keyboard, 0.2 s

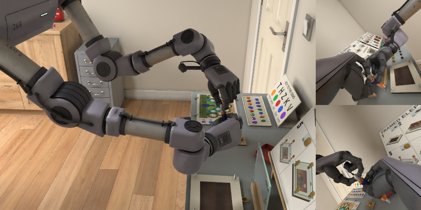R 187 519 833, 16 26 95, 95 -29 -8, 8, tips 15 34 124, 21 58 125, 5 57 125, -12 43 56, -28 40 51. L 186 496 847, 20 92 -32, -32 37 87, 2, tips 15 -34 108, 22 -57 109, 5 -45 63, -12 -42 56, -28 -40 51. Base. Camera 712, -1 49 87, 100 3 0

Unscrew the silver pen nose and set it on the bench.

R> x8 L> w1 k1 q6 j2 x2 thumb -1 6 2 index 0 -5 2 middle 0 1 1
